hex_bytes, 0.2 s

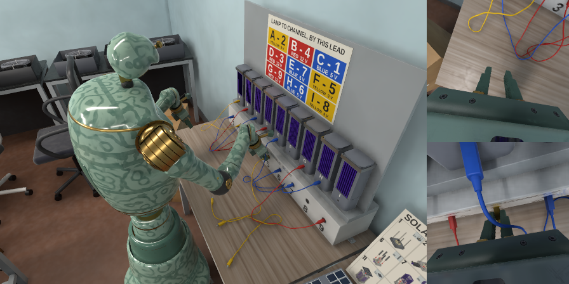R 197 898 985, 44 88 19, 38 1 -92, 11. L -180 825 1188, 32 93 19, 53 -1 -85, 28. Base. Camera 981, -4 63 78, 100 6 0

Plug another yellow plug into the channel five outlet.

800800800800800800B7F800800800800800800BF37FA8007FF
